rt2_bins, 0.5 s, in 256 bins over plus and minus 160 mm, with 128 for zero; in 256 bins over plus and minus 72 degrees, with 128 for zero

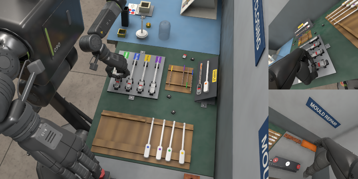R 310 -383 494, 0 0 -100, 100 0 0, 96, tips 15 -12 123, 21 106 124, 4 106 125, -13 107 122, -28 104 102. L 154 202 28, 0 0 -100, -94 -35 0, 3, tips 18 -33 107, 18 -58 108, 7 -44 67, -10 -42 60, -21 -40 54. Base. Camera 532 -590 1102, -22 56 -80, 93 36 0

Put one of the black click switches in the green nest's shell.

0 128 128 128 128 128 128 0 128 128 128 128 128 128 128 128 128 128 128 128 128 128 128 128 127 121 128 128 113 254 128 128 128 128 128 128 128 128 128 128 128 128 128 128 128 128 128 128
